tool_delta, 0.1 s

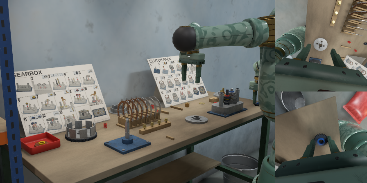R 701 449 1709, 1 100 -1, 63 -1 -77, 42. L 242 249 1369, -1 100 0, -66 -1 75, 67. Base. Camera 466, 0 22 98, 100 0 0

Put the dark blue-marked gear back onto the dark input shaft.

R500500472500500500490 L500500500
